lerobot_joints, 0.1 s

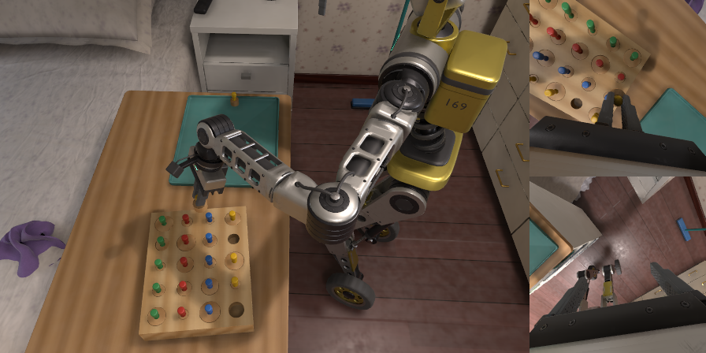R joints -26 132 31 115 124 -74 40, 379 -270 250, 0 0 -100, 0 -100 0, 110. L joints 98 89 -100 109 -108 83 -107, 393 493 143, 19 24 -95, 79 -62 0, 14. Torso joints 415. Base. Camera 13 878 923, 28 -53 -80, -89 -46 -1
{"right_j1.pos": -25.7, "right_j2.pos": 131.7, "right_j3.pos": 30.7, "right_j4.pos": 114.6, "right_j5.pos": 123.7, "right_j6.pos": -74.0, "right_j7.pos": 40.2, "right_grip.pos": 100, "left_j1.pos": 98.1, "left_j2.pos": 89.1, "left_j3.pos": -99.6, "left_j4.pos": 108.6, "left_j5.pos": -107.5, "left_j6.pos": 82.8, "left_j7.pos": -107.3, "left_grip.pos": 13, "t1.pos": 415.3, "forward.pos": 0.0, "left.pos": 0.0, "turn_left.pos": 0.0}

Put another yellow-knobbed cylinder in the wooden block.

{"right_j1.pos": -25.6, "right_j2.pos": 131.8, "right_j3.pos": 30.7, "right_j4.pos": 114.6, "right_j5.pos": 123.7, "right_j6.pos": -74.0, "right_j7.pos": 40.2, "right_grip.pos": 100, "left_j1.pos": 97.4, "left_j2.pos": 97.5, "left_j3.pos": -98.2, "left_j4.pos": 110.3, "left_j5.pos": -108.4, "left_j6.pos": 83.9, "left_j7.pos": -107.1, "left_grip.pos": 0, "t1.pos": 415.3, "forward.pos": 0.0, "left.pos": 0.1, "turn_left.pos": 0.0}
